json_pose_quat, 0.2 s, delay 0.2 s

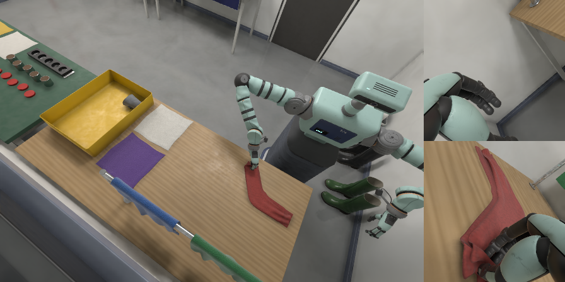R 398 -285 813, 8 4 -100, 86 50 9, 8, tips 13 30 103, 17 50 105, 3 51 105. L 492 269 972, 0 -1 -100, -100 0 0, 40, tips 13 -13 104, 18 -66 105, 3 -66 105. Base. Camera 968 -366 1832, -50 -17 -85, -46 88 10
{"right": {"position": [0.398, -0.285, 0.813], "rotation": [0.023, 0.500, 0.865, 0.038], "gripper": 0.008, "thumb": [0.013, 0.030, 0.103], "index": [0.017, 0.050, 0.105], "middle": [0.003, 0.051, 0.105]}, "left": {"position": [0.492, 0.269, 0.972], "rotation": [0.003, 0.708, -0.706, 0.002], "gripper": 0.040, "thumb": [0.013, -0.013, 0.104], "index": [0.018, -0.066, 0.105], "middle": [0.003, -0.066, 0.105]}, "base": [0.000, 0.000, 0.000]}

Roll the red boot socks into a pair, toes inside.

{"right": {"position": [0.398, -0.286, 0.810], "rotation": [0.021, 0.500, 0.865, 0.037], "gripper": 0.000, "thumb": [0.016, 0.052, 0.094], "index": [0.017, 0.035, 0.099], "middle": [0.004, 0.041, 0.101]}, "left": {"position": [0.493, 0.269, 0.972]}}
